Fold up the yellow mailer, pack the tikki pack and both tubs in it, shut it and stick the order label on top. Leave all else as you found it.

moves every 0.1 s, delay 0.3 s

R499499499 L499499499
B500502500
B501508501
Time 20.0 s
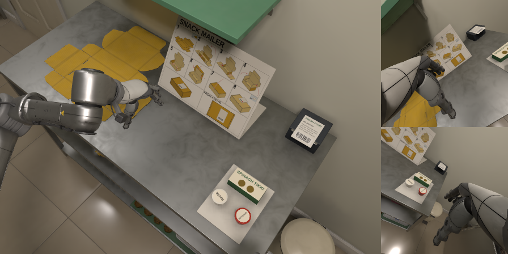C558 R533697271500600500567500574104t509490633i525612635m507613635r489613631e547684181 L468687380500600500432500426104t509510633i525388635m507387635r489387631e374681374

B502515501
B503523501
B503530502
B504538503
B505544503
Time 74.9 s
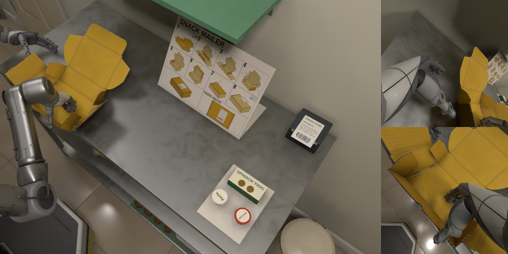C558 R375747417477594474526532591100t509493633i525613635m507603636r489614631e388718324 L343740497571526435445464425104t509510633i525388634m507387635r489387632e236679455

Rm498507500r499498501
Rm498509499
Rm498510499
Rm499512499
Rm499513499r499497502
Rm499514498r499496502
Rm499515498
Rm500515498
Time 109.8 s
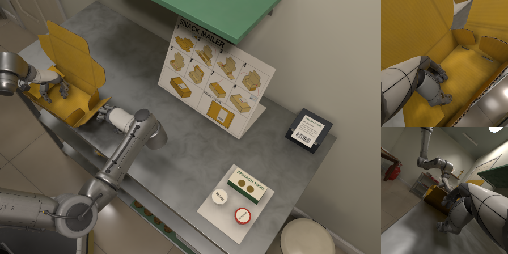C558 R427741404451580534433440545048t513519634i525583635m506583635r489584631e427695308 L367751444492599485425484436041t514479634i525422636m506422635r489419631e266715422

R471484519e499502505 Li501491500m501491502r500500501
R472482518e498502505 Li501491500m501491502
R473481518500500501500e498502506 Li501491501m501491503
R472483518 Li501491501m501490503r499500500
R470488519m500500501
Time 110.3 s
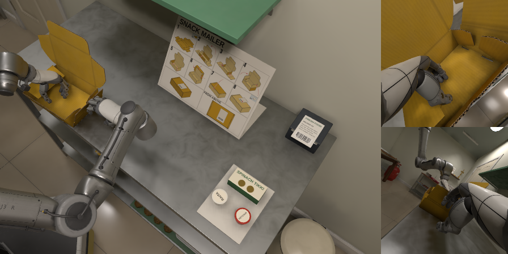C558 R416736411451580533433441545048t513519634i525583635m506583635r489584631e426696309 L366751444492599486425484436042t514479634i525421635m507421635r489419631e266715422

R470497519 Li501490501m501490503
R472507519 Lr500501500
R477519515500500499500 Lm501489503
R485529510500500498500i500500501m500499500r500499500
R492528505495500492500i500499500m500499500r500497500 Li501490501
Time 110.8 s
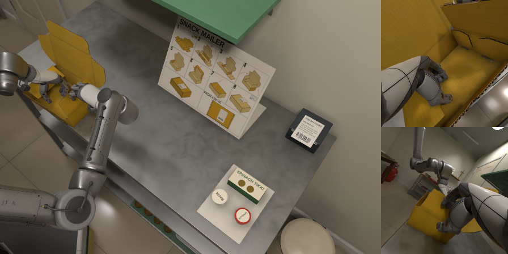C558 R401730421450580533434440545048t513519634i525582635m506583636r489584631e423698313 L366751444492599486425484436042t514479634i525421635m507421635r488418631e266715422

R495522502489500484500t500506499i500496499m500496499r500495500 Lm501489504
R496517502486500479500t500507499i500496499r500494500 Li501490501
R495518502485500477500t500506500
R495518503484500477500t500503500r500499500
R496513503485500477500t500503500i500496500m500498500r500499500
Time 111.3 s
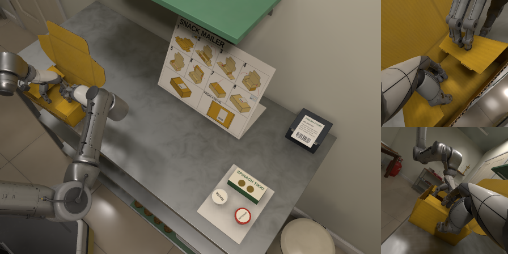C558 R394740426459587527428451548047t514520634i525582635m507584635r489581631e420700319 L366751443492599486425484436043t514479634i525420635m506420635r489419631e266715422

R497515502487500479500t500504500 Li501493501m501489503
R499518500489500483500t500504499r500499500 Lm501489503
R502517498491501488500t500505499
R506516496t500507499 Li500495500
R509515494496500496500 Li500496500m500490503
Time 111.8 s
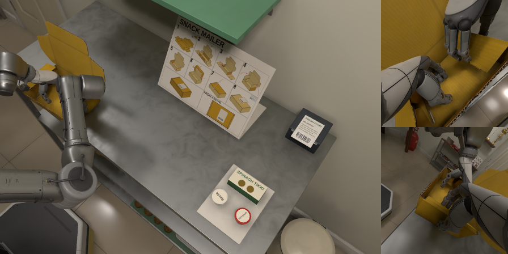C558 R393746427492600505417491555043t514523634i525581635m507583635r489579631e424694328 L366751443492599486425485436044t514479634i525418636m507420635r489419631e266715422

R510514493 Li500497500
R510514493
R511513492 Li500498501
R512513492t500505499r500498499
R512512492496501495500t500504499r500498499 Li500498500
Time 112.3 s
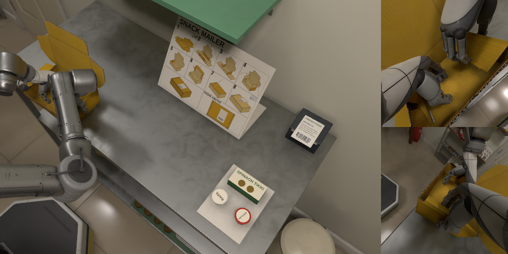C558 R393746427504600498417504555044t514521634i525581634m507582634r489581632e424692331 L366751443492599486425485436045t514479634i525417636m507419635r489419631e266715422

R511512492t500503499r500498499 Li500499500
Rt500502500i499492500r500499500
R510514493t499502500
R510516493497500497500t499502500 L500507499i499499500m499488503r500499500
R509519493t499501500 L500489500t499504500i499495500m499484503r500495500
